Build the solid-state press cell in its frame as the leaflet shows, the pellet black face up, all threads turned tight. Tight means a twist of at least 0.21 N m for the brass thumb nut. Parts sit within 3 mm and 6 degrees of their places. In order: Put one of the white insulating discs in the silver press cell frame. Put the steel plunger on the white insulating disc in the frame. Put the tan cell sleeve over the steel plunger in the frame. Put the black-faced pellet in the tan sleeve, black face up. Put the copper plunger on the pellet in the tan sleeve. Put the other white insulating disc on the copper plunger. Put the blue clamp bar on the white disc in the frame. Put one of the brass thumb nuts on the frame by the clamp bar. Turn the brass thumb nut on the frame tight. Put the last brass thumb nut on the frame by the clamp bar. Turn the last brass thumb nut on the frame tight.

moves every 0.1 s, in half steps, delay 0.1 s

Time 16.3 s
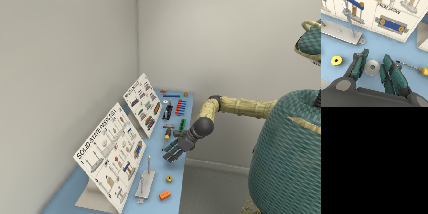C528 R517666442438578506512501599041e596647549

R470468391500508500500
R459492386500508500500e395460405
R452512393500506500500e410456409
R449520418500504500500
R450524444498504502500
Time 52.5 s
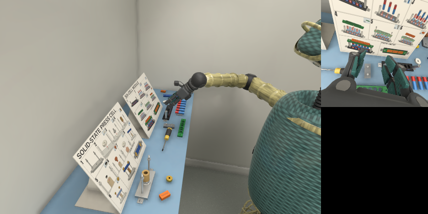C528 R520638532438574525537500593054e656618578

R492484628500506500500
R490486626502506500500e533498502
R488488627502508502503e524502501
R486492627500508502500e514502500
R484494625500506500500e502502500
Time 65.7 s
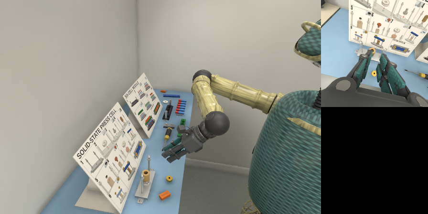C528 R514635409433573512518500598023e563596521

B511500484
B522499466
R497502506 B532499450
R499500508 B539498441
B543497435
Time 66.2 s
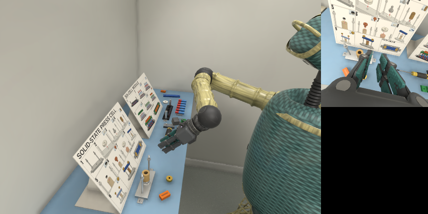C528 R509635427434573519527500596023e568596534

B543497435
B540498442
B534498453
B524499466
B512500483
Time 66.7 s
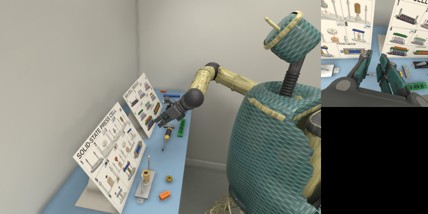C528 R505635473440573532548500588023e587596565

R501498494 B508500494
R499498492 B516500494
B530499489
B542499483
B551499481
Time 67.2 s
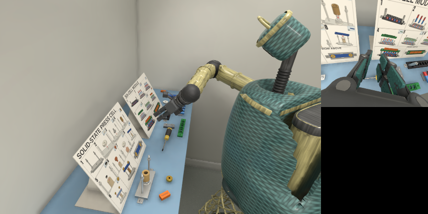C528 R503635487442573536552500585023e589596575

B556499479
R500500500 B557499478
B555499479
B549499481
R499498496 B539499485
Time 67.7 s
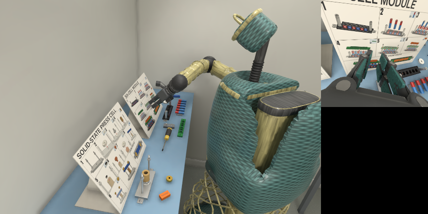C528 R495635523445573540559500581023e587596604

B526499490
R501498494 B512500496
hold
hold
hold
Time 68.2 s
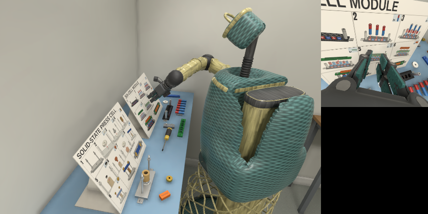C528 R492635538446573542561500579023e587596615

hold
R503500522
R506500546500498500503
R516498579
R523496600500498500506
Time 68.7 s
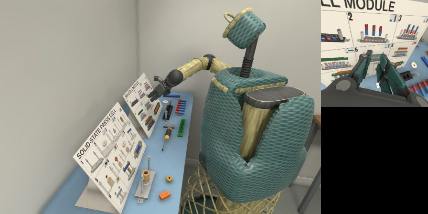C528 R493635542446573542561500579024e592597617

R528494611500496500500
R531494615500494500504e624516541
R531494619500494500500e623518533
R527496620500494500505e614518524
R525494620500494500500e607518517
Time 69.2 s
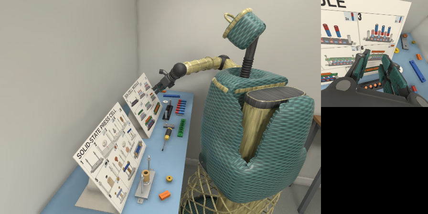C528 R501634573444573539558500582034e623600628

R521496620500494500504
R511498620500494500500
R497502619500494500505e559514503
R476510616500494500500e533522502
R458520610500494500504e500520500
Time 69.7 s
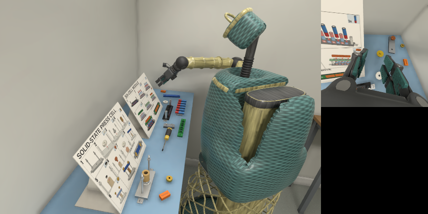C528 R505634606443574535553500585048e648604631

R445528604500494500500e482522500
R436534597502494500504e468526500
R429538592502496500500e449526498
R427540588500496500504e445522497
R427542588500494500500e443522495
